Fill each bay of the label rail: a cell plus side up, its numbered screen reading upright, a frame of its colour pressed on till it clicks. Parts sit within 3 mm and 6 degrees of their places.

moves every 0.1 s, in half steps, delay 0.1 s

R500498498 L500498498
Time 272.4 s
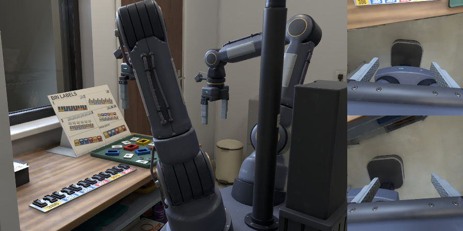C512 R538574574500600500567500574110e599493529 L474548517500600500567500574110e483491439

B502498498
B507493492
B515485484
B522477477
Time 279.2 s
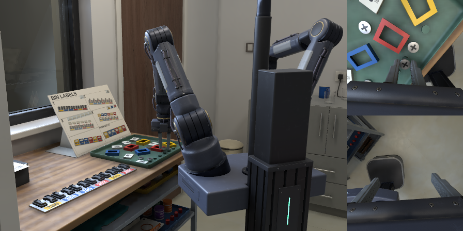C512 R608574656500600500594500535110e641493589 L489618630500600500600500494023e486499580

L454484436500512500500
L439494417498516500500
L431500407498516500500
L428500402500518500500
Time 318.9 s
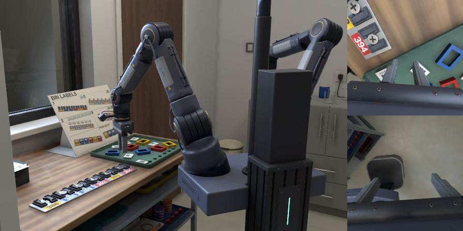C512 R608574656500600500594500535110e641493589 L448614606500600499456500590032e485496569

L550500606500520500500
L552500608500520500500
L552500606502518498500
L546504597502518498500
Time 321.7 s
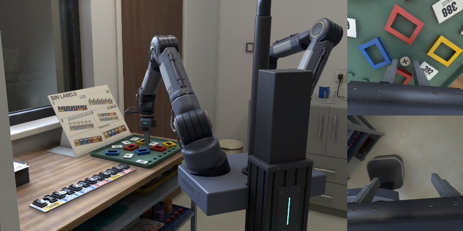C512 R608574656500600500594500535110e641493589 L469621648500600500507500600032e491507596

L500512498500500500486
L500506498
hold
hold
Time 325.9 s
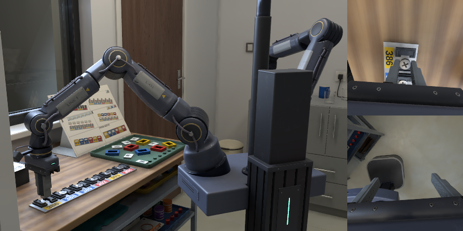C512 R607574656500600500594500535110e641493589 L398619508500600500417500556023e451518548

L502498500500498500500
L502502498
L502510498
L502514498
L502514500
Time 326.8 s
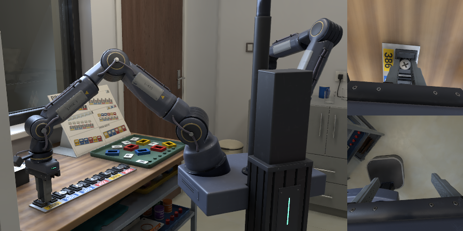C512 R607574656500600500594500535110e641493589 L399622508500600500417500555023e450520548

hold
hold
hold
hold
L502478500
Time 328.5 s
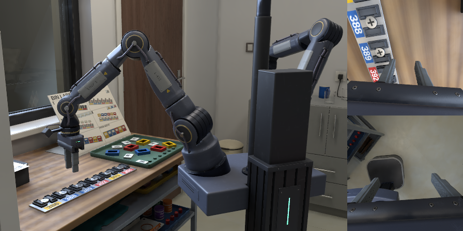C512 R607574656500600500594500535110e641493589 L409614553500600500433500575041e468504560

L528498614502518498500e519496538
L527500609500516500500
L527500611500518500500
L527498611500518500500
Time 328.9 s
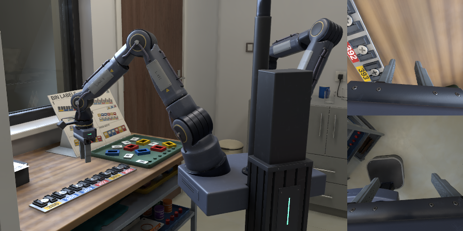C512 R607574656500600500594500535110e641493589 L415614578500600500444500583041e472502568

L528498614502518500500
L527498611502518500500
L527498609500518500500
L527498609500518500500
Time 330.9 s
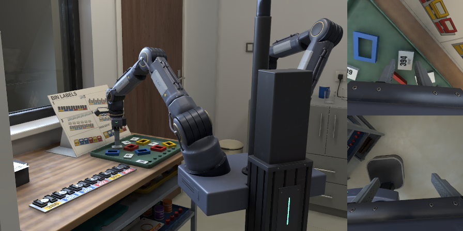C512 R608574656500600500594500535110e641493589 L433621650500600500479500598041e479519603

L500520498
L500512498500500500485
L500504498
hold
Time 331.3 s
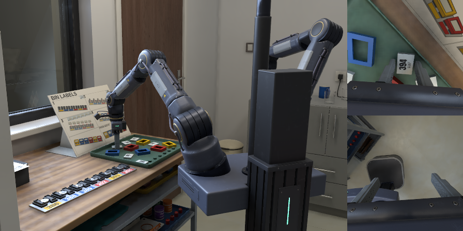C512 R608574656500600500594500535110e641493589 L433625650500600500479500598041e478521604

hold
hold
hold
L500494498
L500476498500500500490
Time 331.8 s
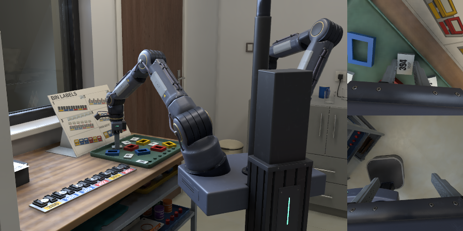C512 R608574656500600500594500535110e641493589 L433625650500600500479500598033e478521604

L501456496500502500500
L504450482500516500500
L509456465500534500500
L513472443500552500500
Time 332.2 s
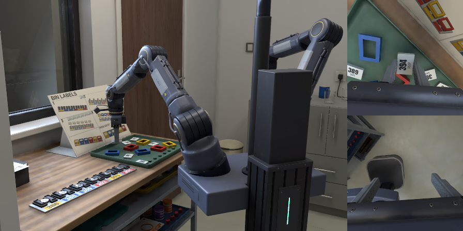C512 R608574656500600500594500535110e641493589 L433616648500600500488500599033e479517601

L516488428500568500500
L518496420498578500500
L519498416498580500500
L519498412500584500500
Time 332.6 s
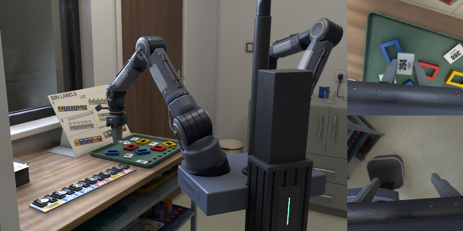C512 R608574656500600500594500535110e641493589 L437614633500600500539500592033e478508588

L519498412500584500500
L519498414498584500500
L519500414498586500500
L519500414500584500500
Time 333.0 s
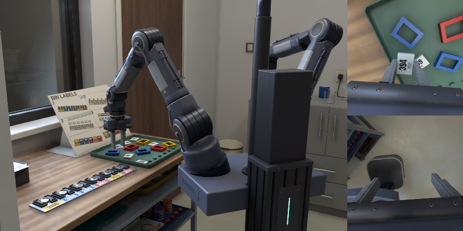C512 R608574656500600500594500535110e641493589 L441614614500600500586500551033e476501572

L519498412500584500500
L519498412498584500500
L519498414498584500500
L518502422500576500500
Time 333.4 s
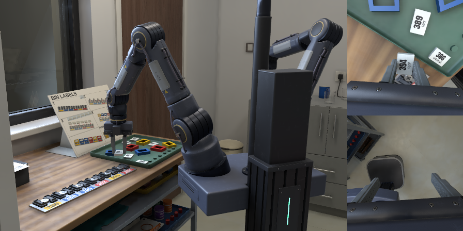C512 R608574656500600500594500535110e641493589 L444614595500600500599500490033e478497557

L516508430500566500500
L512516449500550500500
L509522467498534500500
L503514484498516500500
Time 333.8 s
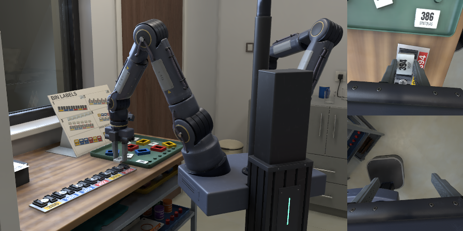C512 R608574656500600500594500535110e641493589 L447616582500600500585500448033e481495548

hold
hold
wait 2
L500506498
L501512496
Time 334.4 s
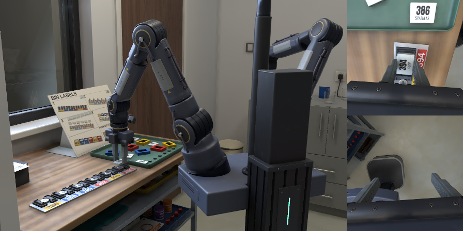C512 R608574656500600500594500535110e641493589 L447618581500600500583500444033e480496549

L501514496
L500512498502500500510
L500508498500500500508
L500506498
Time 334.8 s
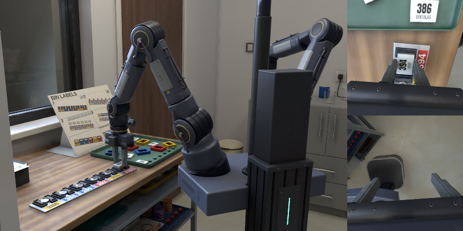C512 R608574656500600500594500535110e641493589 L447621580500600500583500444033e478497551

hold
hold
hold
hold
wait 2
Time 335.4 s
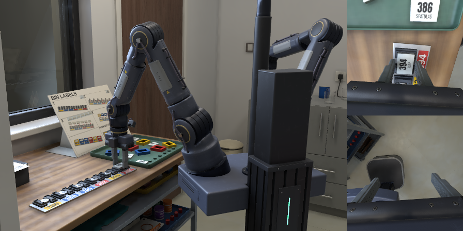C512 R608574656500600500594500535110e641493589 L447622580500600500583499444041e477497551

hold
L502498500
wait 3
L502482498
L504466503
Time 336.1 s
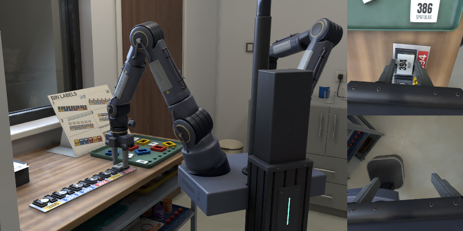C512 R608574656500600500594500535110e641493589 L447622580500600500583500444041e477497551

L508462520
L516468544
L524482572
L533494592
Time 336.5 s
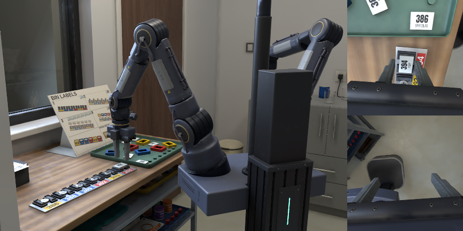C512 R608574656500600500594500535110e641493589 L449614585500600500583500444041e481495548

L536498607
L539500614502500500500
L540500616
L539498612
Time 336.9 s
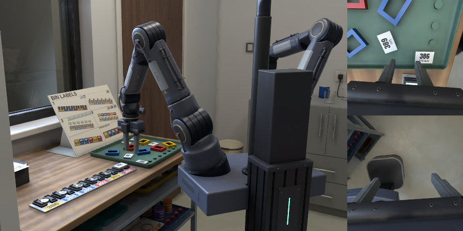C512 R608574656500600500594500535110e641493589 L457614608500600500583500444041e478497560

L541498614
L539500612
L541500614
L537500611
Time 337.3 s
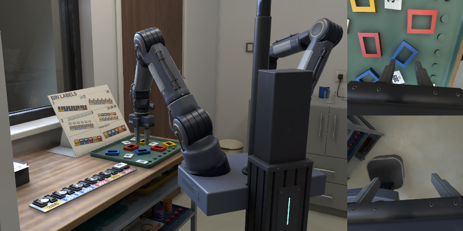C512 R608574656500600500594500535110e641493589 L466614633500600500583500444041e478502577

L535504603
L532512588e519534571
L524520564
L514522544
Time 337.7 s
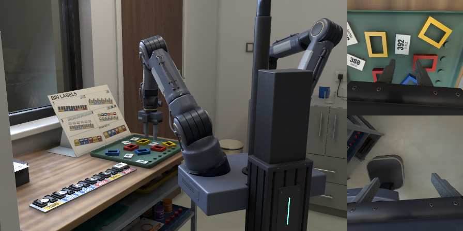C512 R608574656500600500594500535110e641493589 L473615656500600499583500444041e481509594

L505514517
hold
hold
hold
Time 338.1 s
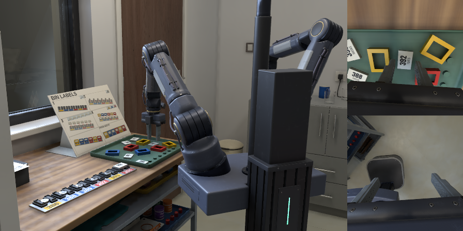C512 R608574656500600500594500535110e641493589 L475619662500600500583500444041e482513599

hold
hold
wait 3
L498518498500502500500
L497534495
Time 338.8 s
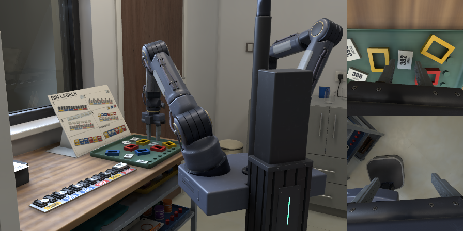C512 R608574656500600500594500535110e641493589 L475619662500600500583500444041e482513599

L497530495
L498516498500500500485
L500506498
hold
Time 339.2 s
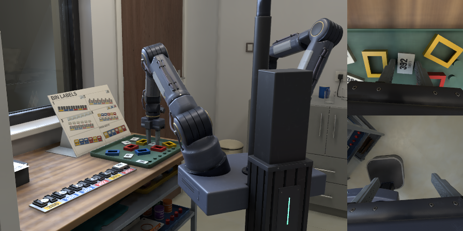C512 R608574656500600500594500535110e641493589 L475625661500600500583500444041e481516601

hold
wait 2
L500494498
L500474498500500500490
L501454496
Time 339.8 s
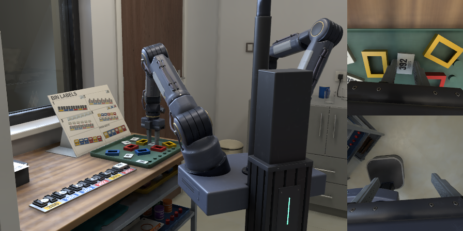C512 R608574656500600500594500535110e641493589 L475624661500600500583500444033e481516601

L492450478
L482458456
L471474431
L463488411
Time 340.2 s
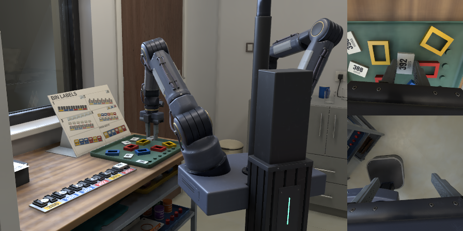C512 R608574656500600500594500535110e641493589 L473615657500600500582500443033e481510594

L457496398
L458500394
L456500391
L456498391
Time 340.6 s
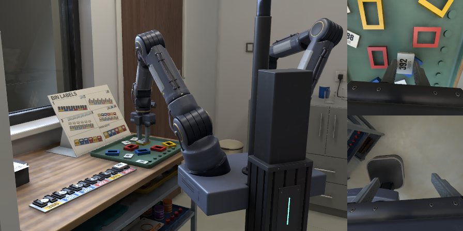C512 R608574656500600500594500535110e641493589 L464614636500600500582500443033e478503579

L456498393
L456500391
L458500394
L456498391500498500500
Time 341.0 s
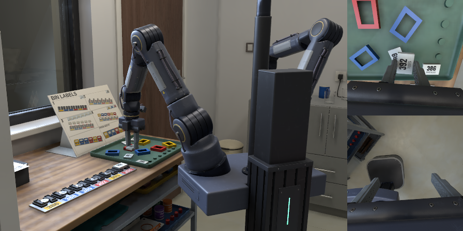C512 R608574656500600500594500535110e641493589 L454614613500600500583500444033e477499563

L456498391
L454498391
L456498391
L458498394
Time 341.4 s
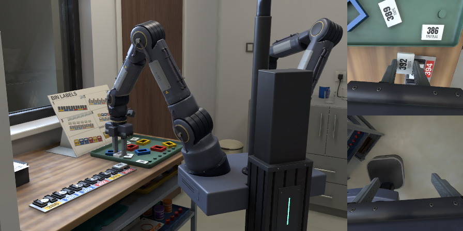C512 R608574656500600500594500535110e641493589 L444614589500600501583500444033e479496551

L456500391
L456500393
L461502400
L466508414
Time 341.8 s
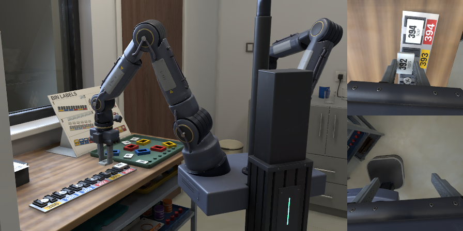C512 R608574656500600500594500535110e641493589 L434614566501600501583500444033e480495545

L474516436
L484522458
L492514478
hold
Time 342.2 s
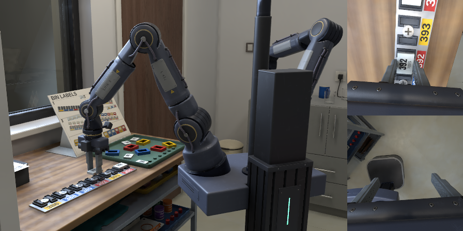C512 R608574656500600500594500535110e641493589 L428617552501600500583500444033e476497545

hold
L502500500
hold
L500506498
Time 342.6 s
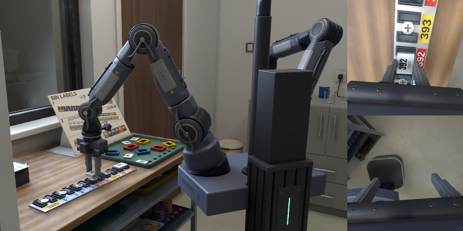C512 R608574656500600500594500535110e641493589 L428618551500600500583500444033e476498545

L500510498
L500512500
L502512500500500500510
L502510498500500500508
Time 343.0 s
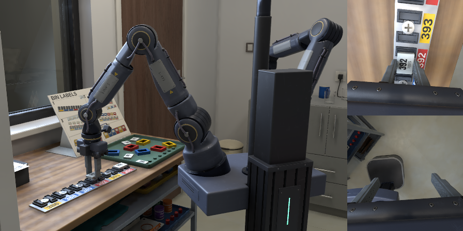C512 R608574656500600500594500535110e641493589 L427620551500600500583500444033e474499546

L500506498
hold
hold
hold
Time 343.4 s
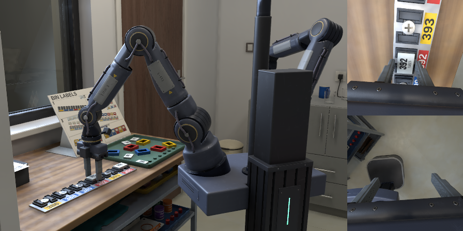C512 R608574656500600500594500535110e641493589 L427622551500600500583500444043e473499546

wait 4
L504498501
hold
hold
hold
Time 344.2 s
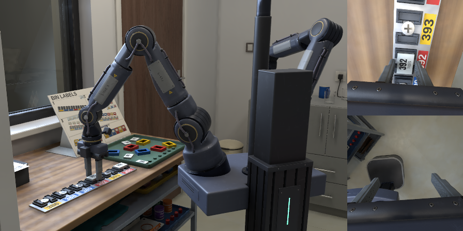C512 R608574656500600500594500535110e641493589 L428622551500600500583500444041e473499546

L502482498
L502466502
L508462520500496502500
L516468544500492500500
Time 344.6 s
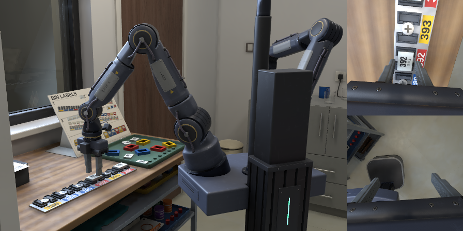C512 R608574656500600500594500535110e641493589 L428617552500600500583500445041e476498545

L525480570500486500500
L533492592500482500500
L536500605500480500500
L539500612500480500500
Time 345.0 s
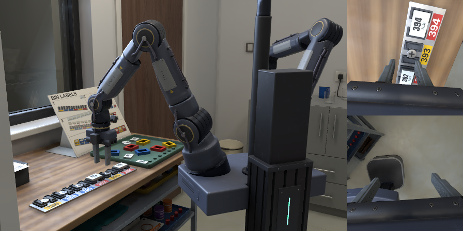C512 R608574656500600500594500535110e641493589 L434614569500600500589500454041e480496546

L539500612500480500500
L539500612502480500500
L539498612502478500500
L539498610502478498500
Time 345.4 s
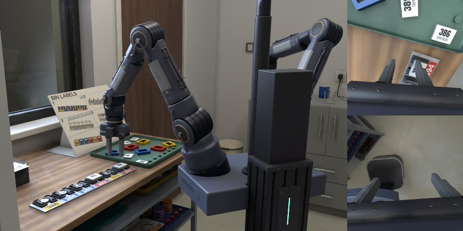C512 R608574656500600500594500535110e641493589 L442614593500600500595500468041e478497553

L537506603502482498500
L531514590500484500500
L524520566500488500500
L515520540502492500500
